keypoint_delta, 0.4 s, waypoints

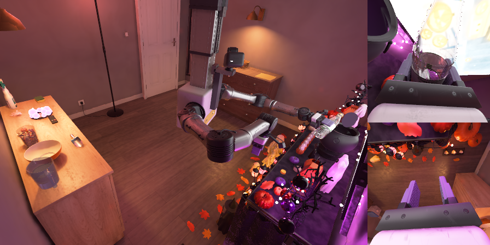R 416 638 741, 0 100 -1, -62 0 -79, 46. L 945 623 964, 48 -1 -88, -48 -84 -26, 60. Base. Camera 896, 3 55 84, 100 -5 0

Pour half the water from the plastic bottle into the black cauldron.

R500500500501500501501501501 L416503533487520492514480507 B499500500
